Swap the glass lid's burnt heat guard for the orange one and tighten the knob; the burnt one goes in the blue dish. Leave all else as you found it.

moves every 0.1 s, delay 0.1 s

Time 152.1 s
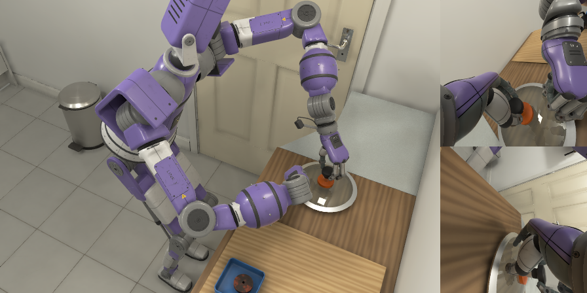C546 R569766461556580522464499593026t511518624i514576625m507543573r490541565e486728405 L588753468500600500458500591035t515478624i524429626m507428625r490458556e567662550

L504501500500518500500
Re502502503 L503501500500519500500e503525513
L503501499500521500500
L503501500500527500500e503547514
L503501500500534500500e502551506
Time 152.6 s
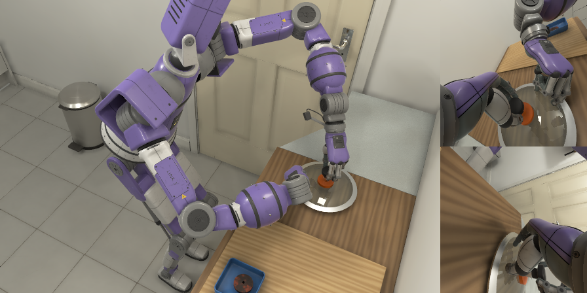C546 R569766461556580522464499593026t512518624i514575625m507543573r490541565e486728404 L588753468500600500489500599035t516479624i524430626m507429625r490458556e568670554

L503501500500539500500e502545491
L503501500500546500500
L503502500500551500500
Ri501500500 L503502500500554500500t499484497r500499500
L502501500501551500500e500504442
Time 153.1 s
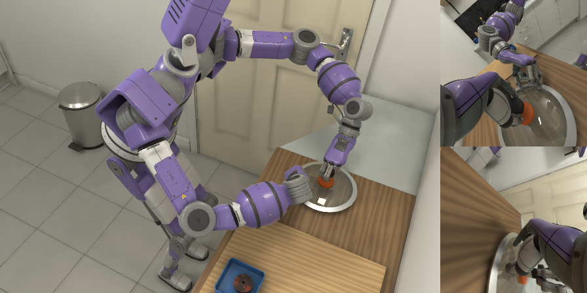C546 R569766461556580522464499593026t512518624i514575625m507543573r490541565e486728405 L588753468500600500561500579035t516479624i524430626m507429625r490458556e570689546

L502501500501538500500
L502501499501524500500
Ri502498501 L502501499501512500500
Rt504502501m500500499
Ri502497501r500500499
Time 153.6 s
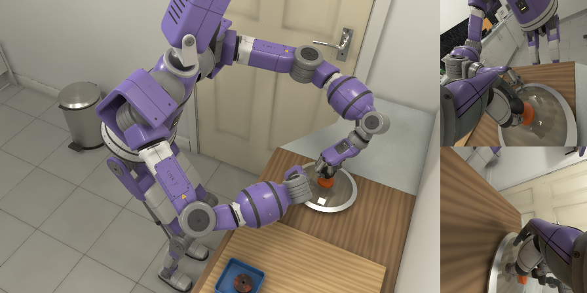C546 R569766461556580522464499593026t512518624i514576624m507543573r490541565e486728404 L588752468499600499595501531035t516479624i524430626m507429625r490457556e569691527

Ri502498500m500500498 Lt498484496
Rt503501500i501499500 Lt499488498i499507499m500505499
L502501499501499500500t500497500i500502500m500501500
Rt503500500m500500501 L502501499501497499500t500501500i500499500m500499500
L502501500501494499500t500501500i500499500m500499500
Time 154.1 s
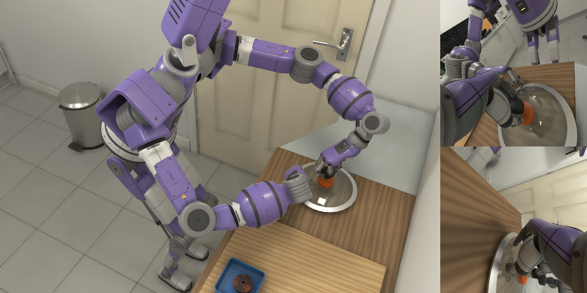C546 R569766461556580522464500593026t512519624i514576625m507543571r490541564e486728404 L588752468499600500595501531036t516480625i524429626m507428625r490457556e569691527

Ri501499501r500500501 L503501500500490500500t500502500i500498500m500498500
L503502500500482500500t500502500i500498500m500497500
Rm500500501 L502502500500471500500t500505500i499492500m500495500r500501502e503497533
L502502501500460500500t500503500i499493499r500501505
L502501501500451500500i499496499r500501505e499491551
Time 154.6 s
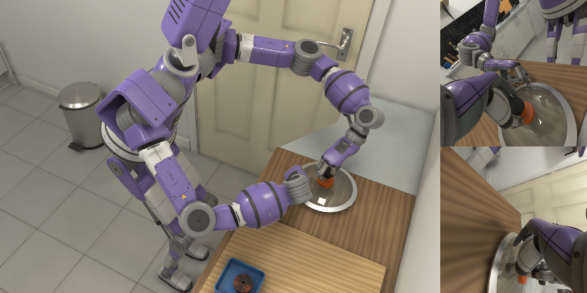C546 R569766461556580522464499593026t512519624i514576625m507543572r490541564e486728404 L588753468501600500578499562045t516484625i524423626m507424625r490457557e570690536

L501501501500447501500r500501505
Ri501500500 L501500500499449500500i500501500m499499500r500501505e496478537
L501501500499457500500t499500500r500501505
L501500500499466500500r500501503
L501501499499470500500e499475503
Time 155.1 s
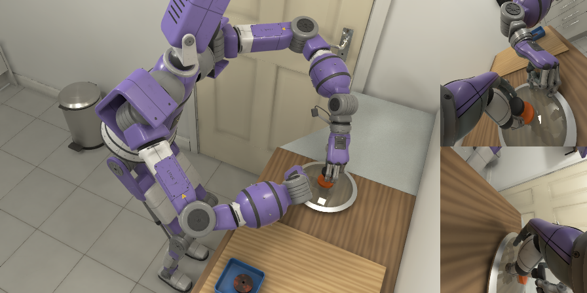C546 R569766461556580522464499593026t511519624i514576625m507543573r490541565e486728405 L588753468500600501503499600048t515485625i524421625m506421625r490459565e568682557

L501500499499471500500e500472495
Ri502499501 L501501500500473501500
Rt504501501 L501501500500472501500
Ri502498501m500500499r500500499 L502501500500472500500
L502501500500466500500
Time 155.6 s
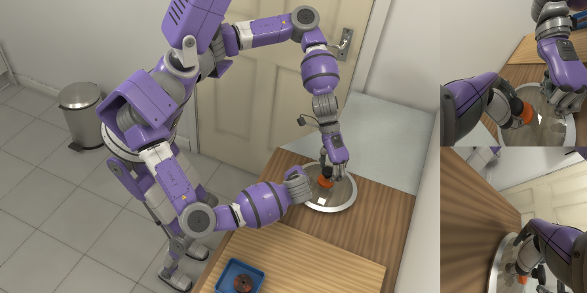C546 R569766461556580522464499593026t512519624i514576625m507543573r490541565e486728404 L588753468500600501454499589048t515485625i524422625m506421625r490460566e568673557

R502513500i501499500 L502501500500456500500r500500501e503511487
Rt503500500 L502501499500449500500
Rr500500501 L502500498500445499500e506508463
Rm500500501 L502503499501447500500
L502501499501447500500e501508452
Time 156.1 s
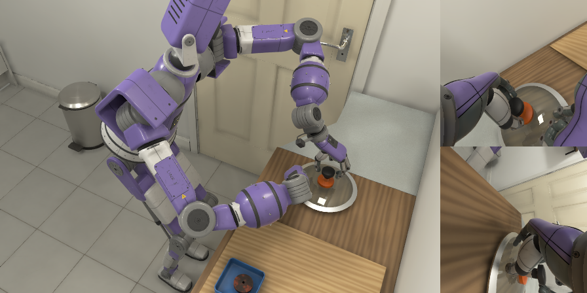C546 R569766461556580522465499594026t511518624i514576624m507543572r490541564e486728404 L588753468500600500403500523048t515485625i524422625m506421625r490460566e570678547

L502500500501446500500
R502512500 L501501500501446500500e495511454
Rt504501501 L500503500501446501500
R502513500i502498501m500500499r500500499 L500502500501446501500e492507459
L500502500501455501500e492496465
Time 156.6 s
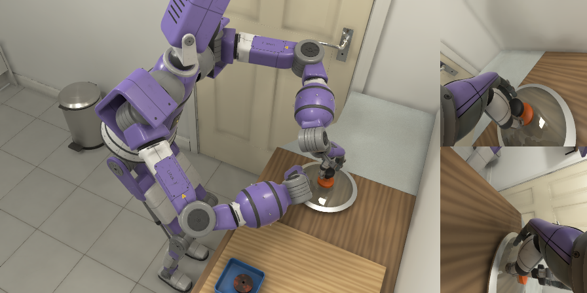C546 R569766461556580522464499593026t511519624i514576624m507543573r490541565e486727405 L588753468500600499428499431048t515485625i524422625m506421625r490460566e569684524

Rt504501500 L501500499501468500500e493492474
R502512500 L502500499501481500500e494491484
Rt504500500i502499500 L502502500500490500500
L502501500500496500500
hold
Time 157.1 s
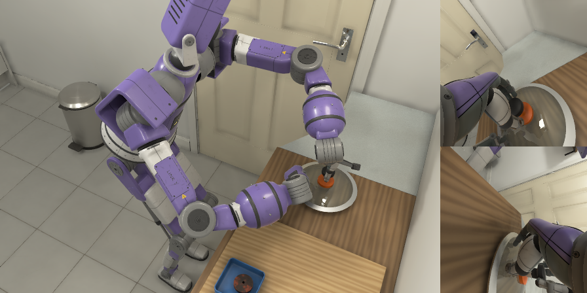C546 R569766461556580522464499593026t511518624i514576625m507543572r490541564e486728404 L588753468500600500465500406048t515485625i524422625m506421625r490460566e566681513

R502512500i501499501m500500501r500500501
Rt504502501i502498501
Ri502497501m500500499r500500499
Rt504502500i502498500 Lt500495500i500505500m500505500
Rt504501500
Ri502499500 Lt500495500i500505500m500505500
Rm500500501r500500501 Lt500495500i500505500m500505500
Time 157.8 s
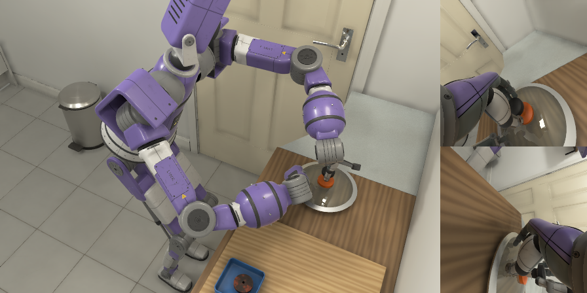C546 R569766461556580522464499593026t511518624i514576624m507543571r490541563e486728404 L588753468500600500465500406040t515481625i524426625m506426625r490460566e566682512

Lt500501500i500505500m500505500
Ri502498501 Lt500501500i500505500m500501500
Ri502497501m500500499r500500499 Lt501493499i500502500m500503499r500500499
Lt501485497i499504499m500505498r500500497
Lt502482496i499505498m500507497
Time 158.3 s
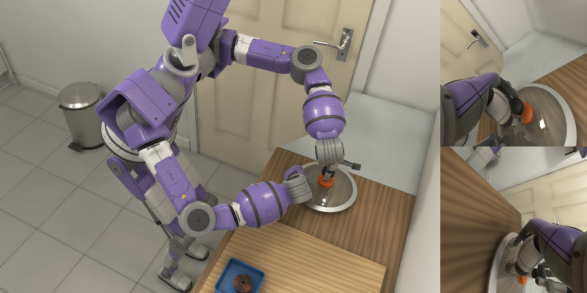C546 R569766461556580522464499593026t512518624i514576625m507543571r490541563e486728404 L588753468500600500465500406037t515480625i524429626m506428626r490460566e566682513

Ri502499500 Lt501487497m500505498r500500497
Rm500500501r500500501 L501501500500508501500t501487498i499507499m500507498r500500497e501494503
Rt504501500 L502501500500523501500r500500497
Ri501499501 L502501500500537500500t500487497m500508498r500500497
Rt504502501i502497501 L502501500499548500500t500485497i499508498r500500497e508484529
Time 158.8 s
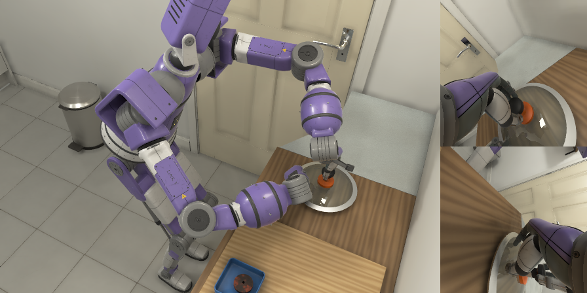C546 R569766461556580522464499593026t512518624i514576624m507543571r490541564e486728405 L588753468500600500445500417035t515479624i523429626m506429625r490460561e566680514

Rt504504500i502496500m500500499r500500499 L502501500500553500500t500483496i499508498m500508498
Rt504503500i502497500m500500498 L502501500500553500500t501481496i499509498m500509498r500499497e506484538
Rt504502500 L502501500500553501500
Ri502498501 L502501500500554501500e502489544
Rt504501501m500500501 L502501500499554501500r500499499
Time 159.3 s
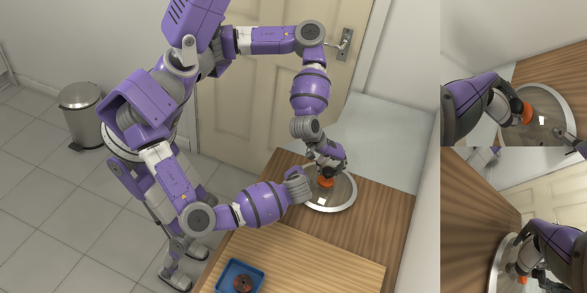C546 R569766461556580522464499593026t512518624i514576624m507543570r490541563e486728404 L588753468500600501400500499034t515479624i523429625m506429626r490459557e570672533

L501501500499554501500
L501501500499552500500e496503541
Ri501499500r500500501e501505504 L501502500500548501500
Rm500500501 L501502500500543501500t500483496m500509497r499499499
Rt503500500 L501502500499534501500e498482498
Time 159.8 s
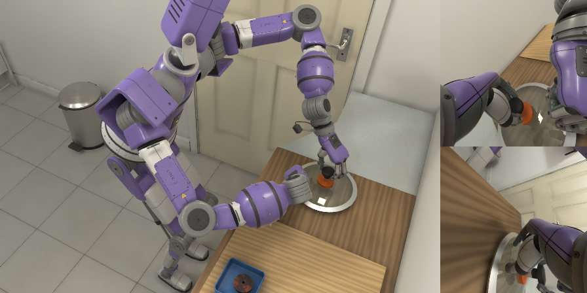C546 R569766461556580522464499593026t511518624i514576625m507543571r490541563e486727405 L588753468500600501441499581034t515478624i523429625m506429626r490458556e568670553

Rr500500501e502500504 L502502500499525501500e498483491
Rm499500501 L503501499500522501500e501498496
Ri502499501 L503501499500521501500
L503501499500523500500e503534512
L502501499500529500500e502546513
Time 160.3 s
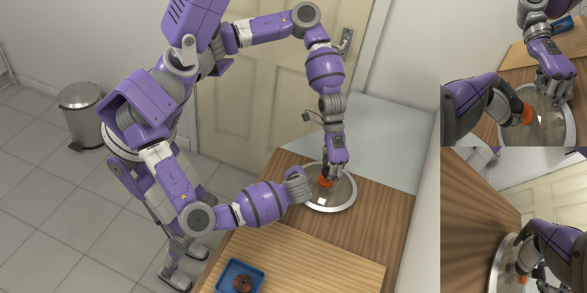C546 R569766461556580522464499593026t511518624i514576625m506543572r490541564e486728405 L588753468500600500484500599034t515479624i523429625m506429625r489457555e568667553

Rr500500501 L502501500500534500500e502547502
L502501500500539500500e502542489
L502502500500546500500t499481495i500508498
L502502500500551501500
L502502500500555501500
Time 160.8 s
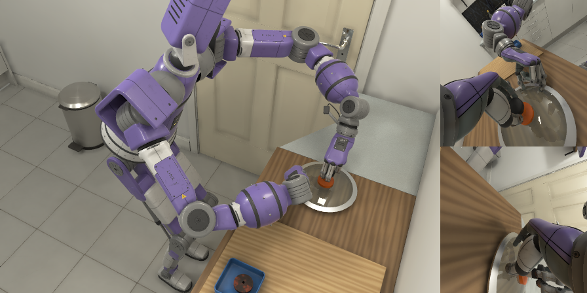C546 R569766461556580522464499593026t511518624i514576625m506543572r490541565e486728405 L588753468500600500560500580034t515479624i524429625m506429625r489457555e569690547

L502501499500552500500e499504443
L501501499501540500500
L501501499501524500500
L502501499501512500500
hold
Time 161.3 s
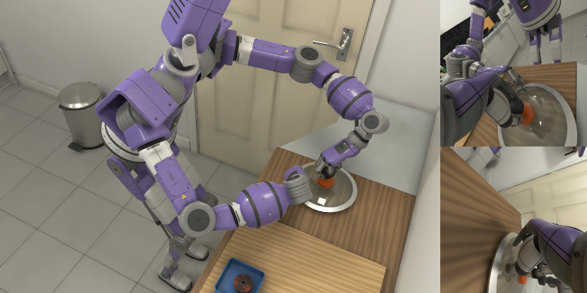C546 R569766461556580522464499593026t511518624i514576625m506543572r490541565e486728405 L588753468499600499595501531034t515479624i524430625m506429625r489457555e569692528

hold
L501501499501499499500t499487498i499506499m500506498
L501501499501498499500t500496500i500502500m500502500
L502501499501495500500t500501500i500499500m500499500
L502501500500491500500t500501500i500498500m500498500
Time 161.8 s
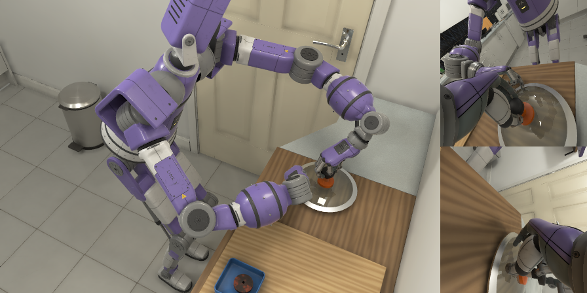C546 R569766461556580522464499593026t511518624i514576625m506543572r490541565e486728405 L588753468500600500595500532036t515480625i524430625m506429626r489457555e569691527

L502501500500482500500t500501500i500498500m500498500
Rm500500501 L502501500500472500500t500501500i500497500m500497500e503497533
L502501500500460500500t500505500i500494500m500494500r500501502
L502501501500451500500t500504500r501502506e500492551
L502501501500447500500t500502500i499496500r501502508
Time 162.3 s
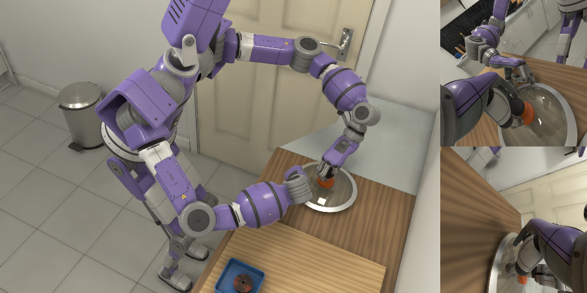C546 R569766461556580522464499593026t511518624i514576625m506543573r490541565e486728405 L588753467500600501567499574045t515484625i524424625m506424626r489458556e570691541

L502501501500448500500r501502506e496480539
L502501500499455500500r500501505
L501501500499464500500e497476515
L501501500499469500500
L501500500499469500500r500500501e499489504
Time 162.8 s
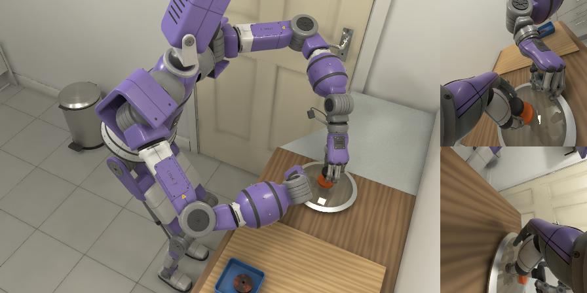C546 R569766461556580522464499593026t511518624i514576625m506543573r490541565e486728405 L588753468500600501492499600048t515485625i524422625m506422626r490460565e568681558

L500502500500469501500e499507505
L501501500500468500500
L503500500500465500500
L503501499500457500500
L503501499500450499500
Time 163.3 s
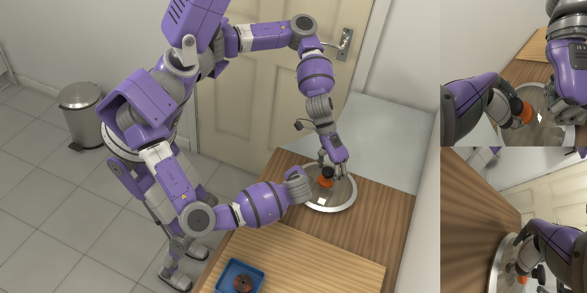C546 R569766461556580522464499593026t511518624i514576625m506543573r490541565e486728405 L588753468499600501436499576048t515485625i524422625m506422626r490460566e568681559

L502501499500447499500
L502501499500446500500e505509457
L502501499501446500500
L501501499501446500500
L501502500501447500500e496511453
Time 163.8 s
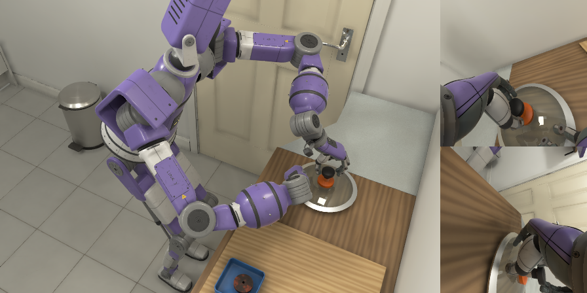C546 R569766461556580522464499593026t511518624i514576625m506543573r490541565e486728405 L588752468500600499401500489048t515485625i524422625m506422626r490460566e570688542

L500503500502447501500e495496452
L500502500502446501500e493483451
L501501500501450500500e492479457
L502499500501463500500e493484470
L501500500501477501500e495492481
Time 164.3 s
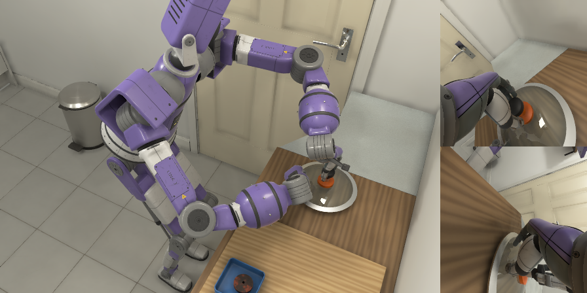C546 R569766461556580522464499593026t511518624i514576625m506543573r490541565e486728405 L588753468501600500450500414048t515485625i524422625m506422626r490460566e567685518

L501500500500488501500e497494489
L502501499500494500500
hold
hold
hold
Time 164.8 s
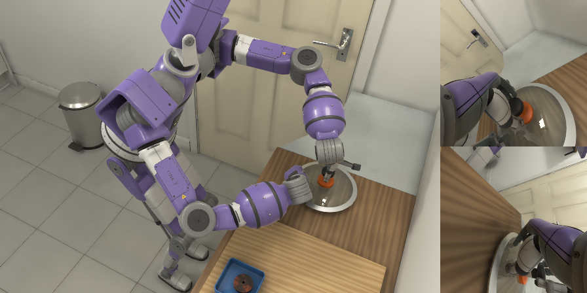C546 R569766461556580522464499593026t511518624i514576625m506543573r490541565e486728405 L588753468500600500465500406048t515485625i524422625m506422626r490460566e566682513

Lt500496500i500504500m500504500
Lt500494500i500505500m500505500
Li500505500m500505500
Lt500495500i500505500m500505500
Lt500495500i500505500m500505500
Lt500500499i500502500m500501500
Lt501494499i500502500m500503499
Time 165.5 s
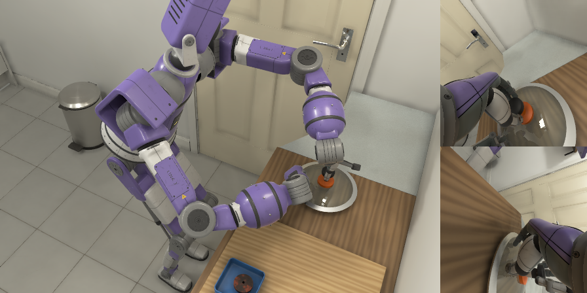C546 R569766461556580522464499593026t511518624i514576625m506543573r490541565e486728405 L588753468500600500465500406037t515480625i524428626m506427626r490460566e566682513

Lt501487497i499505499m500506498r500500497
Lt502481496i499508498m500509497
Lr500500497
L501501500500505500500i499509498m500510497r500500497
L501501500500519500500r500500497e503491509
L502501500500533501500
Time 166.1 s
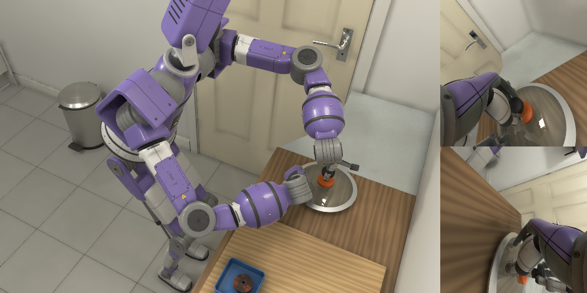C546 R569766461556580522464499593026t511518624i514576625m506543573r490541565e486728405 L588753468500600500460500409034t516478624i524428625m506428625r490460562e566682513

L502501500500545501500t500483496m500509497r500499497
L502501500500552500500e508483534
L502501500500555500500
L502501500500555501500t501482496r500499498e505485542
L503501500500554501500
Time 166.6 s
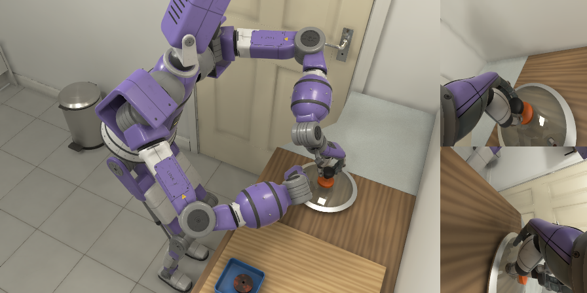C546 R569766461556580522464499593026t511518624i514576625m506543573r490541565e486728405 L588753468500600501403500474034t515478624i523429625m506429625r490459558e569675527

L503501500499553500500e500490544
L503501500499554500500r500499499
L502501500500553501500e496499543
Re501504503 L502501500500548501500
L502502500499544501500
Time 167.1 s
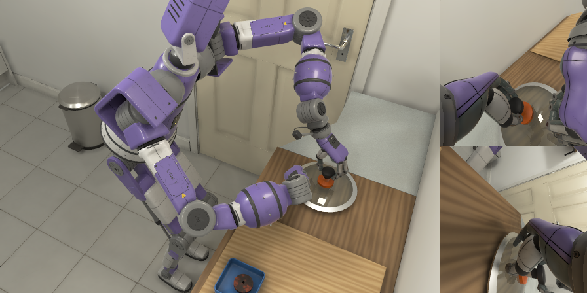C546 R569766461556580522464499593026t512518624i514576625m506543573r490541565e486727405 L588753468500600501425499566034t515478624i524429625m506429625r490457556e569671550

L502501500499537501500
L503501500499528501500
L504501499500524500500e500495496
L504501499500522500500e502516504
L503501499500523500500e502531512
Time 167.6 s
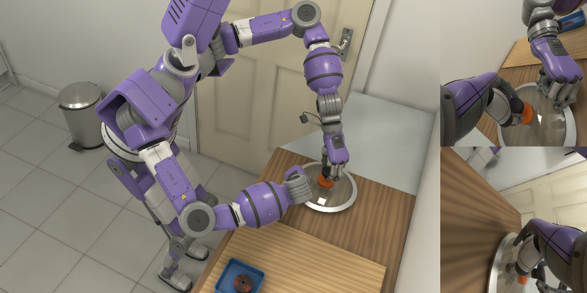C546 R569766461556580522464499593026t511518624i514576625m506543573r490541565e486728405 L588753468500600501475499597034t516478624i524429625m506429625r490457556e568666553

L503501499500528500500e502542510
L503501499500534501500e501546502
L502501500500539501500t498482496m500507498e501543491
L502501500500545501500
L502501499500551501500
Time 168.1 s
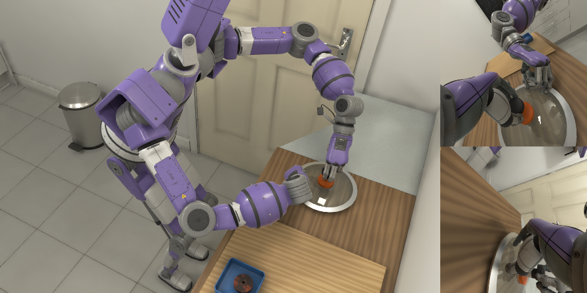C546 R569766461556580522464499593026t511518624i514576625m506543573r490541565e486728405 L588753468500600501534499594034t516478625i524429625m506429625r490457556e569686555

L502501499500555501500
L502501499500552500500e500505442
L502501499500541500500
L502501499500527500500
L502501499501513501500
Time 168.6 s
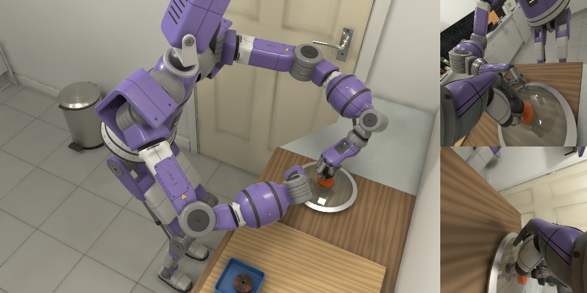C546 R569766461556580522464499593026t511518624i514576625m506543573r490541565e486728405 L588753468500600499593500536034t516478624i524429625m506429625r490457556e569692531

hold
hold
hold
L502501500500500500500
Lt497483495i499509498m500508497
hold
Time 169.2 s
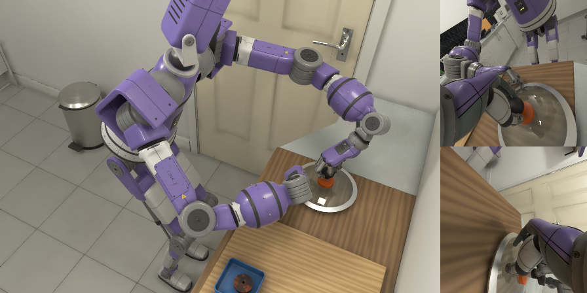C546 R569766461556580522464499593026t511518624i514576625m506543573r490541565e486728405 L588753468500600499595501530034t516478624i524429625m506429625r490457556e569692526

hold
L502501499501499500500t499490498i499505499m500505499
L502501498501497500500t500498500i500501500m500501500
L502501499501494500500t501501500i500499500m500499500
L501501499501491500500t500501500i500498500m500499500
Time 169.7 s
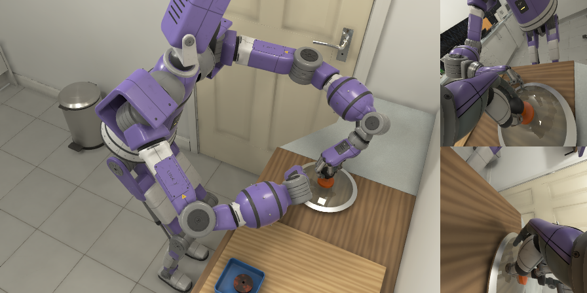C546 R569766461556580522464499593026t511518624i514576625m506543573r490541565e486728405 L588753468500600499595500532035t515478624i524428625m507428626r490457556e569692527

L501501500501482500500t500502500i499498500m500498500
L502501501500472500500t500502500i500497500m500497500
L502501502500462500500t500505500i500495500m500495500r500501503e502496544
L501501501500454500500r500501505
L501501501500450500500t500503500r500501505
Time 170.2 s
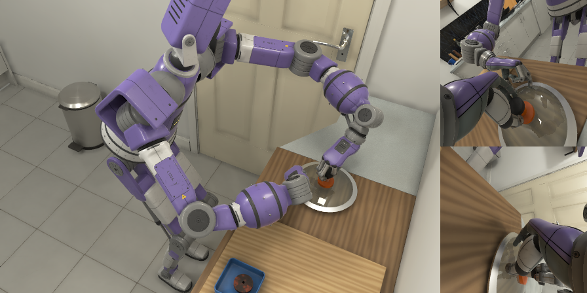C546 R569766461556580522464499593026t511518624i514576625m506543573r490541565e486728405 L588753467501600500574499567043t515482624i524424626m507424626r490458557e570692540

L501501501499449501500r500501506e496486541
L502500500499456501500r500501505
L501501500499463500500r500501504e498477516
L501501500500466500500
L501501500500469500500e500479501
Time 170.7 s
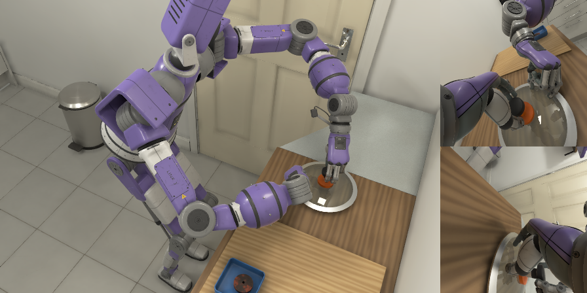C546 R569766461556580522464499593026t511518624i514576625m506543573r490541565e486728405 L588753468500600501501499600049t515485624i524421626m507422626r490460565e568683558

L501501500500470501500
L501501500499471501500
L502501500500466500500
L502501499500460500500e502509491
L502500498500454499500
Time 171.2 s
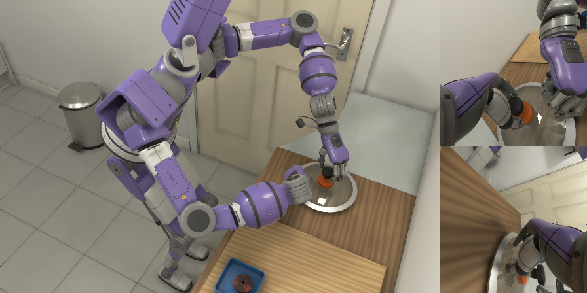C546 R569766461556580522464499593026t511518624i514576625m506543573r490541565e486728405 L588753468499600501446499584049t515485624i524421626m507422626r490460566e568679559

L502500499500451499500e505509471
L502502499500449500500
L503501499500449500500e504507457
L502502500501449500500
L501501500501450500500e499508456
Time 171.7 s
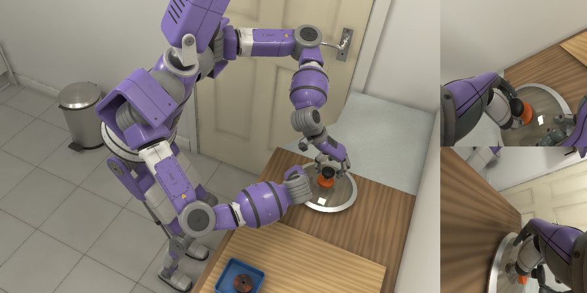C546 R569766461556580522464499593026t511518624i514576625m506543573r490541565e486728405 L588753468500600499401500510049t515485624i524421626m507422626r490460566e570684543

L501501500501450501500
L501502500502450501500e494507458
L500502500502454501500e493496460
L500501500501466500500e494490470
L501500500501478500500e495490481
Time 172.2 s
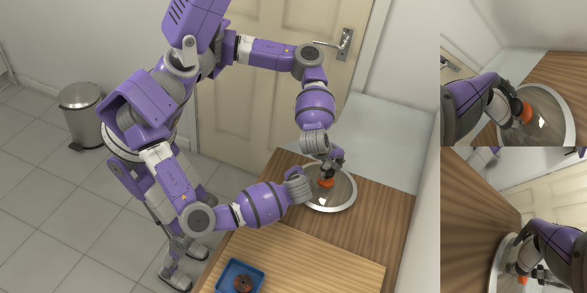C546 R569766461556580522464499593026t511518624i514576625m506543573r490541565e486728405 L588753468500600500430500428049t515485624i524421626m507422626r490460566e568687522

L501501500501489501500
L502501500500495501500e499495495
hold
hold
L501500500500500500500
